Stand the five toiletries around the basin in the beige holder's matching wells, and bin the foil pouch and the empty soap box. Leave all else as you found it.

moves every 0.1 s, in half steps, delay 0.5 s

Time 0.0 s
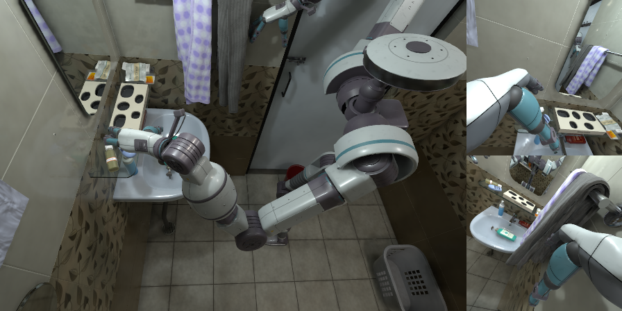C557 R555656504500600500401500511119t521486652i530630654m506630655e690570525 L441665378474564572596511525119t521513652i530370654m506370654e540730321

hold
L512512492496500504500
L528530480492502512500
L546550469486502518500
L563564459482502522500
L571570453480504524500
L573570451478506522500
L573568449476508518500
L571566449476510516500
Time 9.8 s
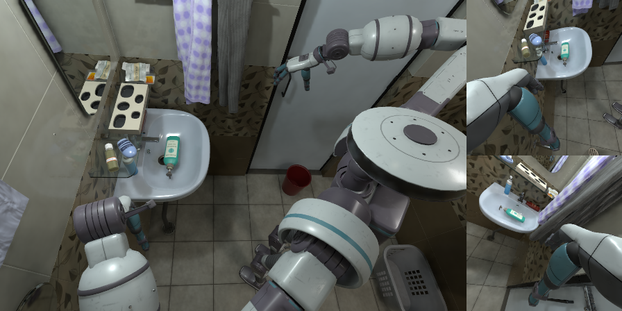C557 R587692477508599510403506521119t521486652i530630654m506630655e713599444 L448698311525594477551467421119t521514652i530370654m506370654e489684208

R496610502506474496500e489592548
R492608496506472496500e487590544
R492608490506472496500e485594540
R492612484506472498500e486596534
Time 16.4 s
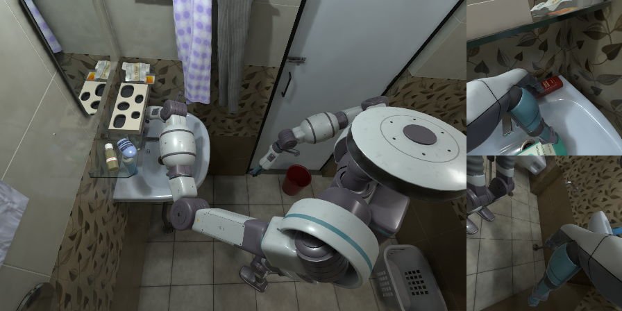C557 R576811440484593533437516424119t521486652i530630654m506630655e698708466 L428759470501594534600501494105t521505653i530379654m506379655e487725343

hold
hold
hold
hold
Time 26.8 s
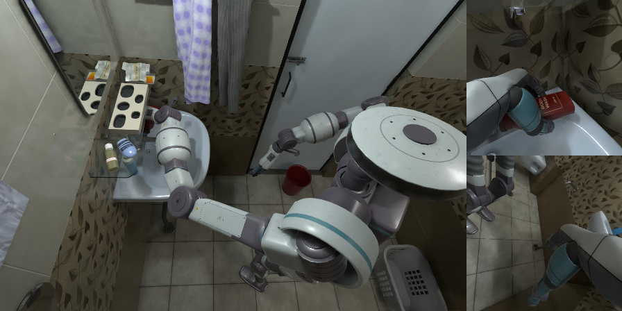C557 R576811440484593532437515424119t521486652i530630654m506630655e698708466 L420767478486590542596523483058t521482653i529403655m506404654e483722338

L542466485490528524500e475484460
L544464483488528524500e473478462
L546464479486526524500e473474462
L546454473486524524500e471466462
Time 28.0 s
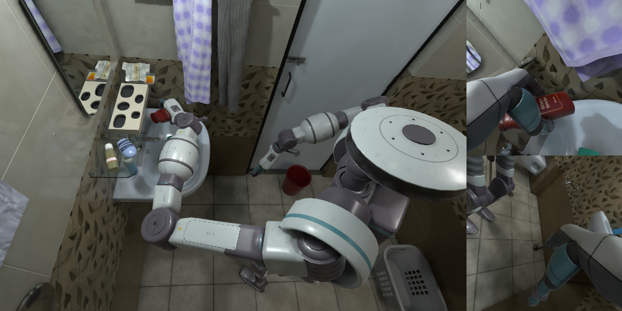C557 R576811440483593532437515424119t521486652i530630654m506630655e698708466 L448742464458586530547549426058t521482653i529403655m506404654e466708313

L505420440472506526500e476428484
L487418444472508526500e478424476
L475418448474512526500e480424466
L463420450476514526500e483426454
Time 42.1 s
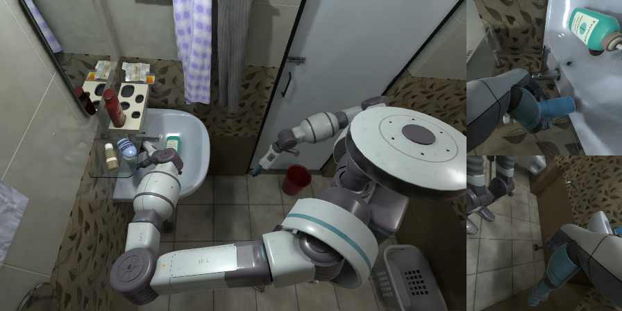C557 R575811440483593533437516424119t521486652i530630654m506630655e698708466 L418754404420557483521500402038t522473653i530415654m506414654e458692278

L569432549500496500500e499486570
L555420549e499476568
L539412549e499468562
L525404546500498500500e499462558
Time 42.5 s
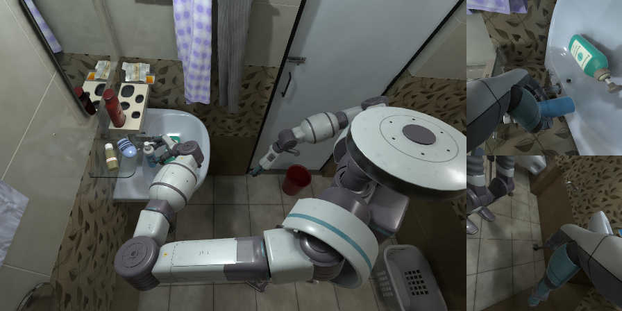C557 R576811440484593532437516424119t521486652i530630654m506630655e698708466 L439749413420557482522500402038t522473653i530415654m506414654e458694289

L513400542e497456552
L507400542500498500500e497454548
L499400540500498500500e499452546
L493396540500498500500e501448542
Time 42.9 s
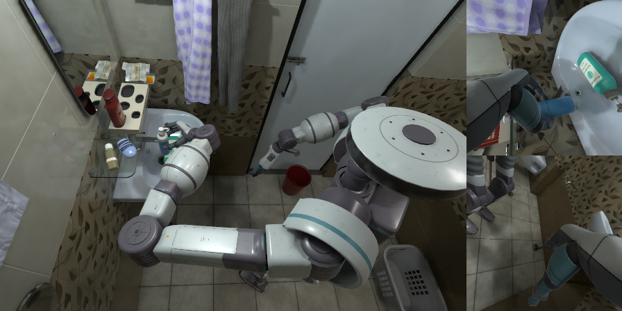C557 R576811440484593532437516424119t521486652i530630654m506630655e698708466 L451733423420556480524500403038t522473653i530415654m506414654e458689303

L483400540500498500500e503448538
L474402538502498500500e504448532
L458408533502498500500e502450524
L444414529500498500500
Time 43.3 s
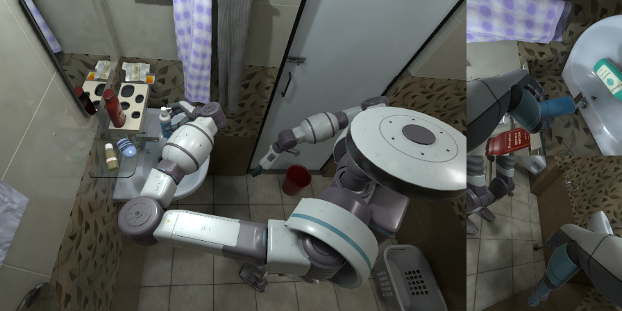C557 R576811440484593532437516424119t521486652i530630654m506630655e698708466 L452711432420557479525500403038t522473653i530415654m506414654e457679314

L430424523500496500500
L416436517
L404460509502498500500
L400486499e494490482
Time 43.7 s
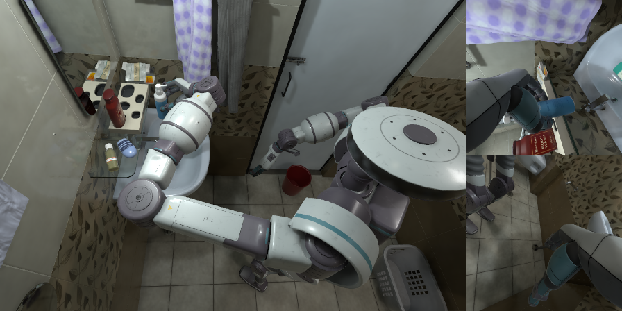C557 R576811440484593532437515424119t521486652i530630654m506630655e698708466 L447690440421557478527500404038t522473653i530415654m506414654e458668321

L406510489e492500476
L418524483500500502500e492510472
L438528485
L456520487
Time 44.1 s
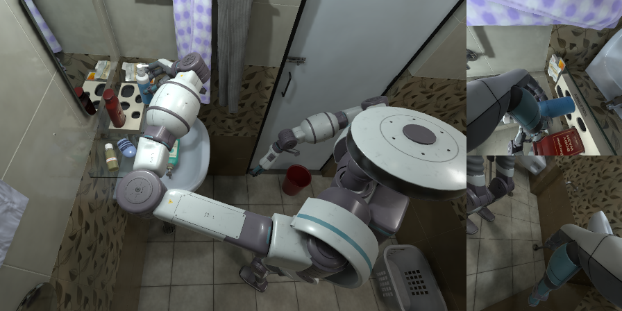C557 R576811440483593532437515424119t521486652i530630654m506630655e698708466 L429677444422558476530500405038t522473653i530415654m506414654e458662323

L478510494
L494504498
hold
hold
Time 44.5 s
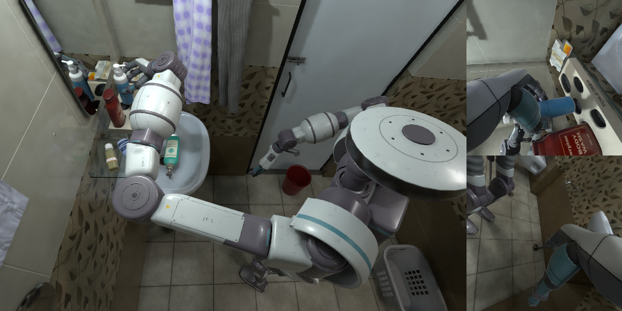C557 R576811440484593532437516424119t521486652i530630654m506630655e698708466 L411680441422557475530500405038t522473653i530415654m506414654e457663318

hold
hold
L500502500t501478495i499514497m501508498
L502506502t501481496i499512497m501507498
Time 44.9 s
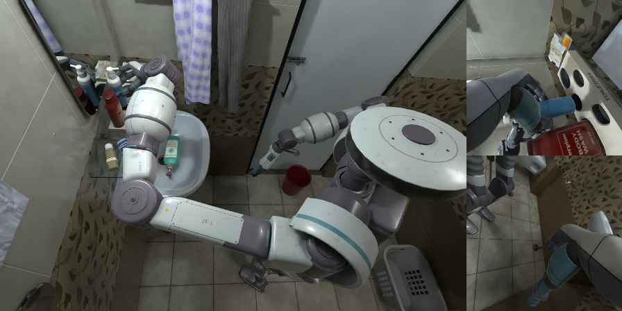C557 R576811440483593532437515424119t521486652i530630654m506630655e698708466 L408681441422557475530500405038t522473653i530415654m506414654e456664317

L502510502500500502500t501484497i500511498m500506498
L502510502t501485497i500510498
L502510500t500486497i500509498m500505498
L502510500t500487498
L500510500498500502500i500508498
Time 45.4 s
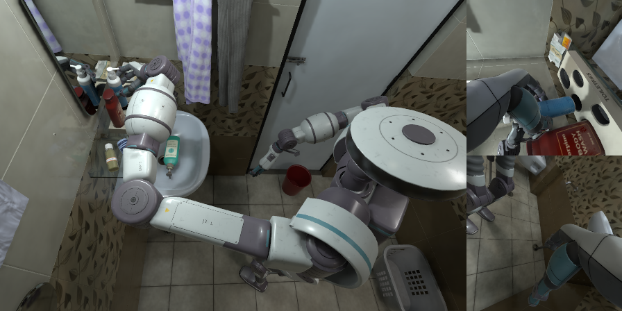C557 R576811440484593532437515424119t521486652i530630654m506630655e698708466 L408682441422557475530500405039t522473653i529414654m506414654e456664317

L500510500t500488498m500504499
L500510500500500500500
L500510500i500507499
L500510500
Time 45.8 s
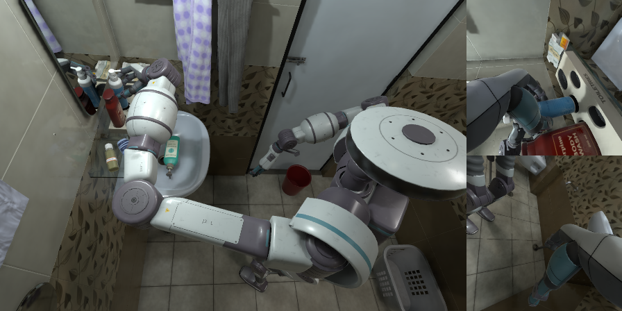C557 R576811440484593532437515424119t521486652i530630654m506630655e698708466 L409685441421556475530500405039t522474653i530414655m506414654e456666317

L502510500t500488498
L502512500
L500510500
L500510500
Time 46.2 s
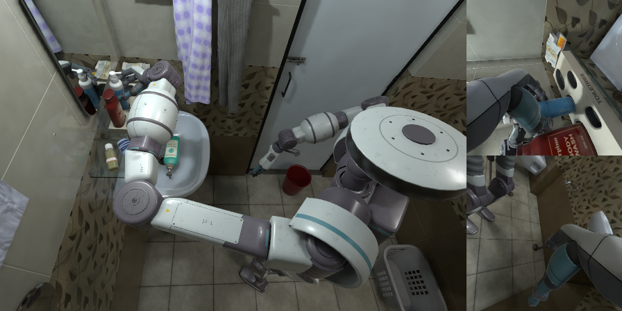C557 R576811440484593532437515424119t521486652i530630654m506630655e698708466 L409687441421556475530500405039t522474653i530415655m506414654e457667317

L500510498
L500510498
L500510500
L500510500
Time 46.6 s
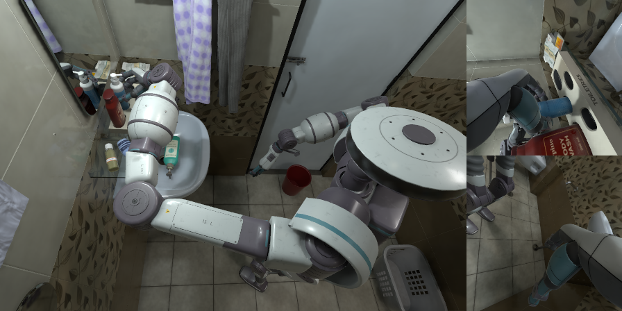C557 R576811440484593532437515424119t521486652i530630654m506630655e698708466 L409690441421556475530500405040t522474653i530414655m506414654e457668317

L500512500
L500514500
hold
L498500502500500500500t504489498
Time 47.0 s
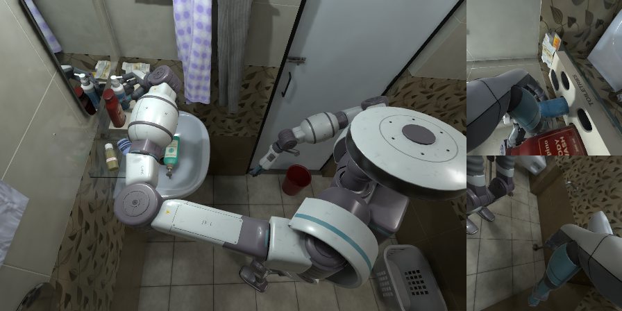C557 R576811440484593532437515424119t521486652i530630654m506630655e698708466 L409692441421556475530500405040t521474653i530414655m506414654e457669317

hold
L500500500
hold
R500500500
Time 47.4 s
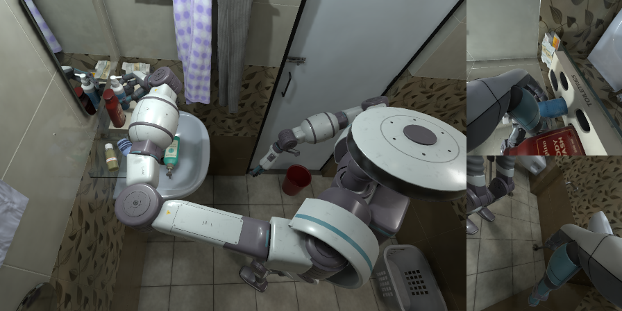C557 R576811440484593532437515424119t521486652i530630654m506630655e698708466 L409692441421556475530500405039t518474653i530414655m506414654e457670317

hold
Lt503490499i499506499m500503499
Lt501496500i500502500m500501500
Lt500501500i501500500m500499500
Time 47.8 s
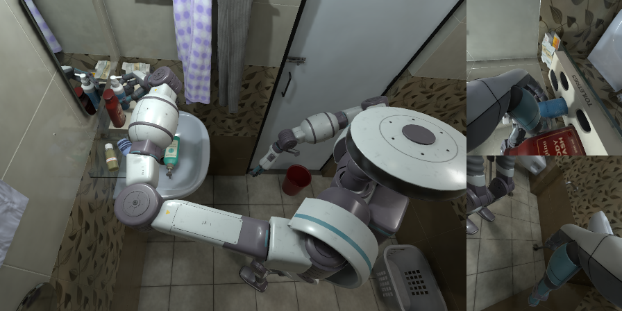C557 R576811440484593532437515424119t521486652i530630654m506630655e698708466 L409692441421556475530500405040t520474653i530415655m506414654e457670317

L500502500i500499500
Lt500501500m500499500
Li500499500m500499500
Lt500502500i500498500m500498500
Lt501505500i500493500m500493500
Li500492500m500493500
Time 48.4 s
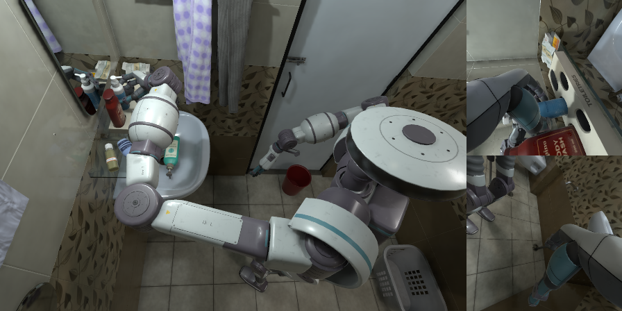C557 R576811440484593532437515424119t521486652i530630654m506630655e698708466 L409692441421556475530500405042t520476653i530414655m506413655e457670317

Lt501502500
Lt501499500
hold
hold
Li500501499
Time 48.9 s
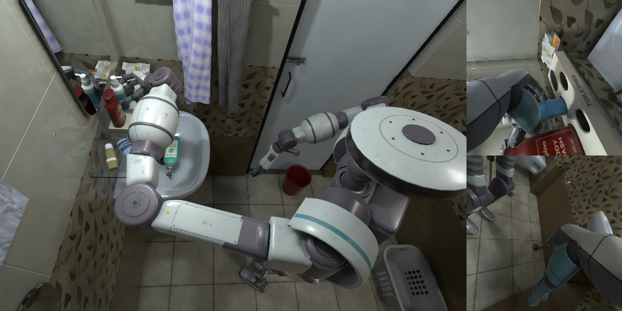C557 R576811440483593532437515424119t521486652i530630654m506630655e698708466 L409692441421556475530500405051t520479653i530408655m506408655e457670317

L502498500
hold
L504496502
L516490506
L530480510
L546468515
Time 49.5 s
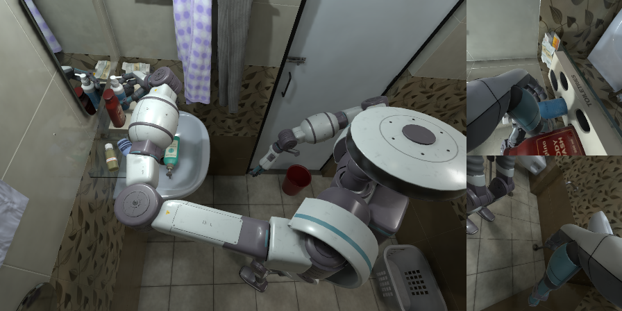C557 R576811440484593532437515424119t521486652i530630654m506630655e698708466 L409692441421556475530500405054t521479653i530405654m506405655e457670317

L558460517
L554460517
L544468515498500498500
L526484508e504484514
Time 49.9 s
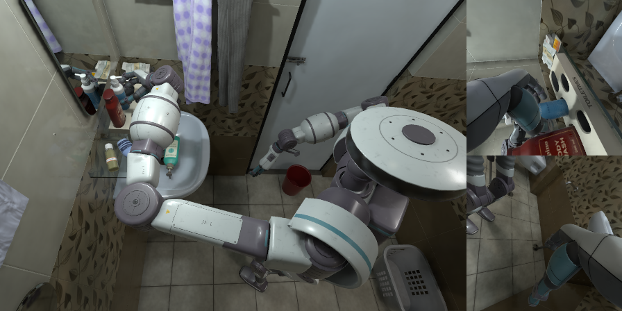C557 R576811440484593532437516424119t521486652i530630654m506630655e698708466 L412690442421556475530501405054t521479653i530405654m506405655e457669318

L508494502
hold
hold
L484510494
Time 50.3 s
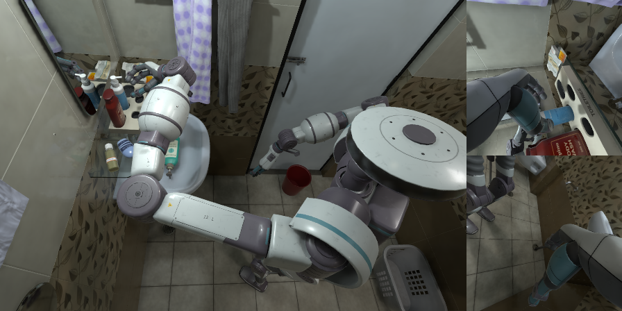C557 R576811440483593532437515424119t521486652i530630654m506630655e698708466 L423682446421556475530500405054t521479653i530405654m506405655e458666323

L466520490502498500500
L452528483502498498500
L448530483
L454530485
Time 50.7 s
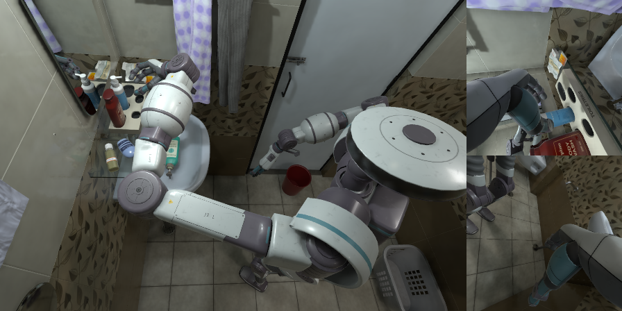C557 R576811440484593532437515424119t521486652i530630654m506630655e698708466 L424681446421556475530499405054t521479653i530405654m506405655e458664324

L464528488
L472520492
L478516494
L488510496
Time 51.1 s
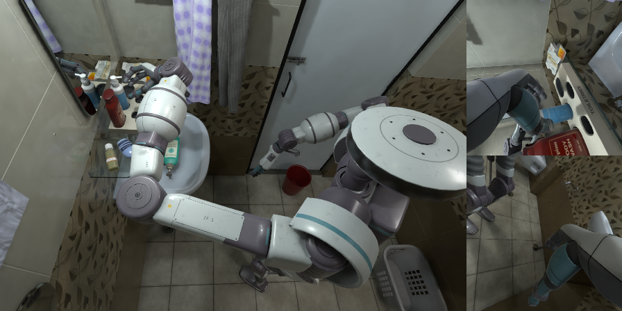C557 R576811440483593532437515424119t521486652i530630654m506630655e698708466 L416686443422557475531500405054t521479653i530405654m506405655e457668320

hold
hold
hold
Lt500496500i500503500m500504499
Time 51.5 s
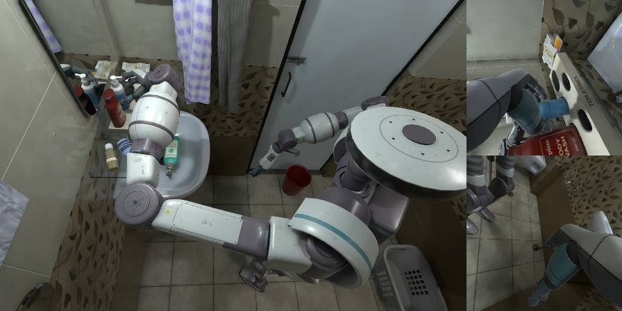C557 R576811440483593532437515424119t521486652i530630654m506630655e698708466 L409691441422557475531500405054t521479653i530405654m506405655e457670317

Lt500495500i500504500m500506499
Lt500495500i500504500m500505500
Lt500496500i500504500m500504500
Lt500496500i500504500m500504500
Lt500501500i500504500m500505500
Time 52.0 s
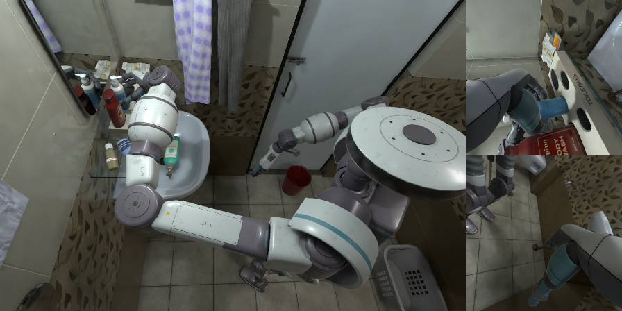C557 R576811440484593532437515424119t521486652i530630654m506630655e698708466 L408692440422557475531500405052t521478653i530406654m506406655e457671317

Lt500496499i500501500m500501500
Lt501486497i500506499m500503499
Lt502475494i500512497m500505498
Lt502475494i500515497m500508498
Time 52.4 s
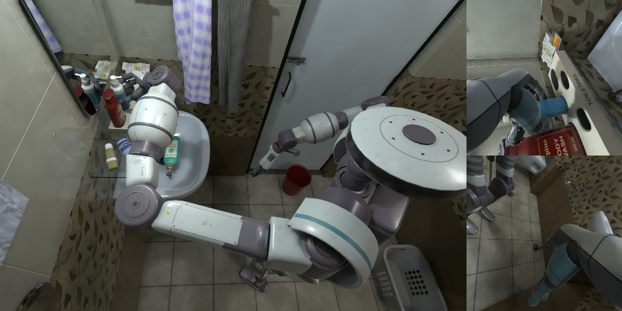C557 R576811440484593532437515424119t521486652i530630654m506630655e698708466 L408692440422557475531500405042t521474653i530411654m506411654e457671317

Lt502475494i499516496m500510497
hold
hold
L502494500i500516496m501509497
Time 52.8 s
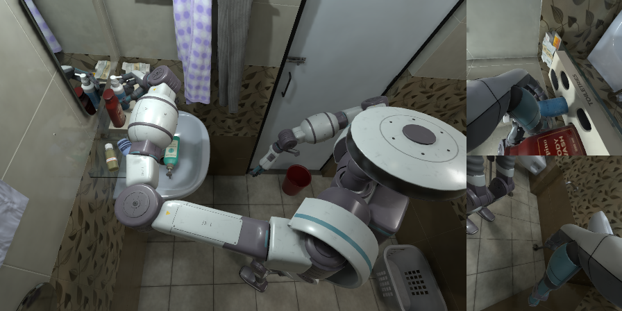C557 R576811440484593532437515424119t521486652i530630654m506630655e698708466 L408692440422557475531500405039t521471653i530412654m506412654e457671317

L502490500e500488500
hold
hold
hold
hold
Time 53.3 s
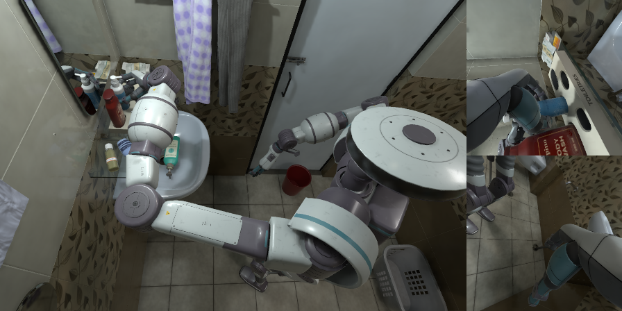C557 R576811440484593532437515424119t521486652i530630654m506630655e698708466 L408692440422557475531500405038t521471653i529412654m505413654e457671317

Lt501477495i499514497
L500502500t501481496i499512498m500507498
L500508500t501484497i500510498m500506498
L500510500t501485497i500509498
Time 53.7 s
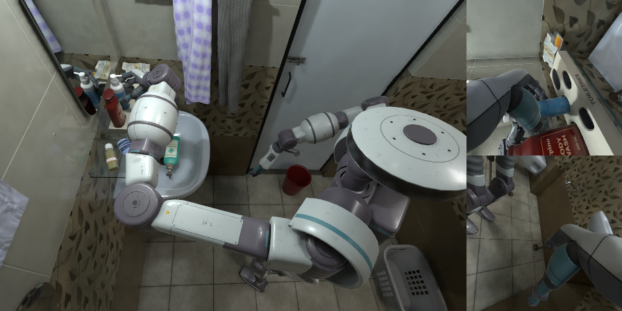C557 R576811440484593532437515424119t521486652i530630654m506630655e698708466 L409691440422557475531500405038t522471653i530413654m506413654e457669317

L500510500t500486497m500505498
L500508500t500487498i500508499m500505499
Lt501488498i500507499
Lt502489498m501505499
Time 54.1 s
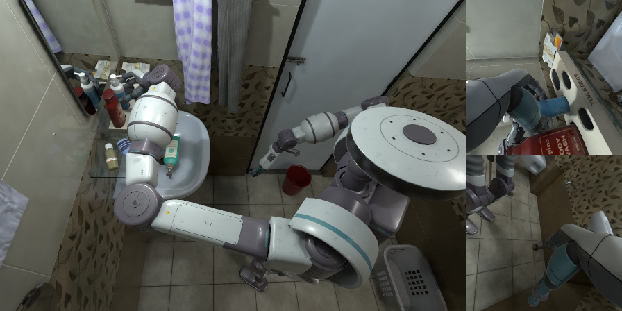C557 R576811440484593532437515424119t521486652i530630654m506630655e698708466 L408691441422557475531500405039t521472653i530412655m506412654e457670317

L500506500
L498500500500500500500
hold
hold
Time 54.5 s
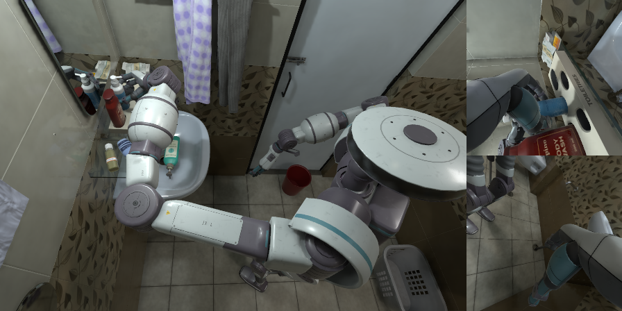C557 R576811440484593532437515424119t521486652i530630654m506630655e698708466 L408692441422557475531501405039t520472653i530412655m505412655e457670317

hold
L500500500
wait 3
Lt502490498i500506498
Lt501495499i500503499m500502499
Lt499500500i500500501m500499500
Lt500501500i500499500
Li500499500m500499500
Lt500501500m500499500
Lt500501500i500498500m500498500
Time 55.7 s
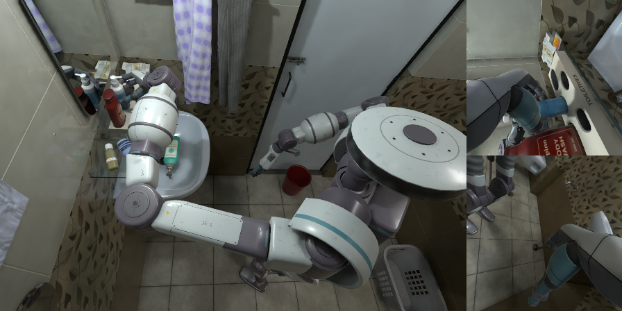C557 R576811440483593532437515424119t521486652i530630654m506630655e698708466 L408692441422557475531501405041t521473653i530412655m506411655e457670317

Lt500505500i500495500m500495500
Lt501505500i500494500m500495500
Li500496500
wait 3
L500502500
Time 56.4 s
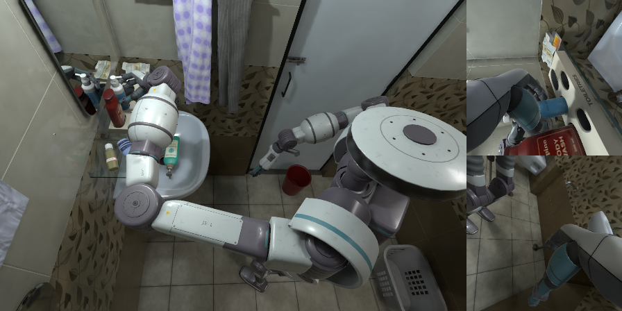C557 R576811440483593532437515424119t521486652i530630654m506630655e698708466 L408692441422557475531501405051t521478653i530406655m506406655e457670317

L502504500
L504504500
L504500502
L512492504
L526480508
L544470513
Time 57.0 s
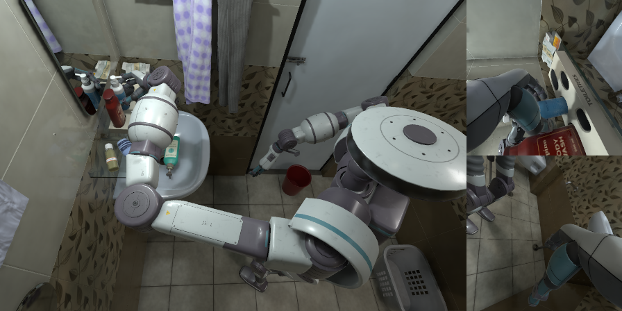C557 R576811440484593532437515424119t521486652i530630654m506630655e698708466 L409692441422557475531501405054t521479653i530405655m506405655e457670317

L556460519
L556460519
L546466515
L530480508
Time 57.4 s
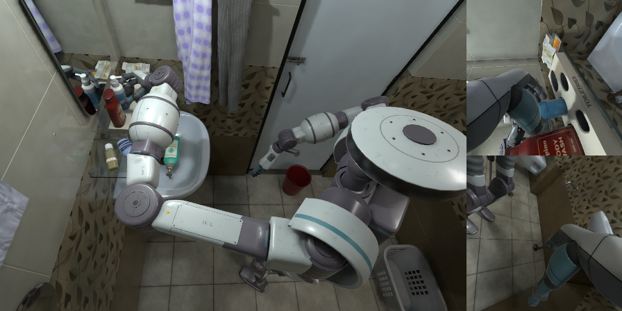C557 R576811440484593532437516424119t521486652i530630654m506630655e698708466 L411690441422557475531501405054t521479653i530405655m506405655e457670318

L510492502
hold
hold
L504502498500500498500t500499500i500501500
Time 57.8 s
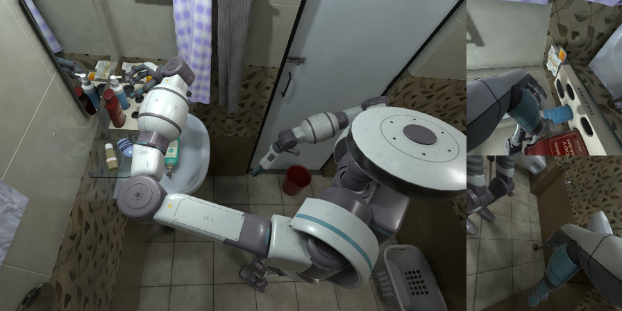C557 R576811440483593532437515424119t521486652i530630654m506630655e698708466 L423682445421557475530501405054t521479653i530405655m506405655e458666323

L524512492502500498500t500503500i500497500m500497500e498502492
L546524483504500498500t500506500i500494500m500493500e496510482
L568538471508500496500t500510500i500490500m500491500e494526476
L580546463510498494500t500511500i500489500m500490500e494536474
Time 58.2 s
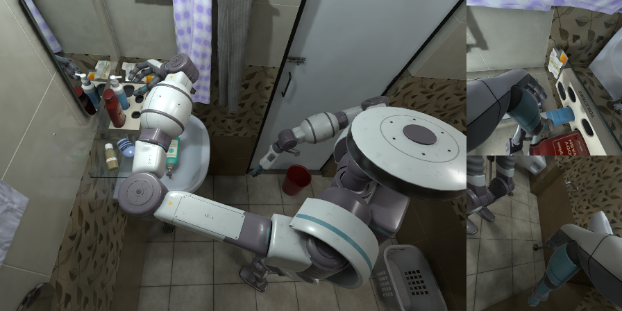C557 R576811440484593532437515424119t521486652i530630654m506630655e698708466 L424681445422557475531501405054t521479653i530405655m506405655e458666324

L584550463512498492500t500511500i500489500m500489500e496542476
L584550463514496492500t500511500i500489500m500489500e500544478
L584556465516494490500t500510500i500491500m500490500e504548482
L582562465516492488500e506552484
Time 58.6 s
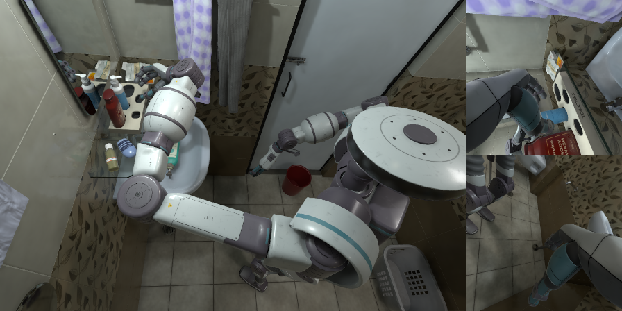C557 R576811440483593532437515424119t521486652i530630654m506630655e698708466 L433686442423559477530503405066t521485653i530399655m506398655e458669320

L576564463518490488500e506558484
L572568463522488488500e510564484
L568572465524486484500e514570484
L562570467526484484500e518572482
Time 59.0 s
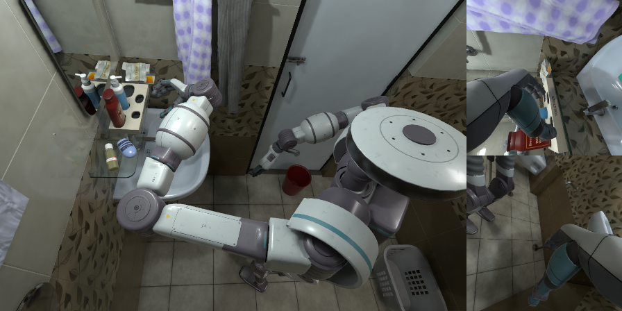C557 R576811440483593532437515424119t521486652i530630654m506630655e698708466 L452698435427566483533512406094t521499653i530384655m506385655e457678315

L552570471526482484500e520572480
L542568475528482482500e522570478
L532564478528482482500e522566476
L524562480526480484500e524564474
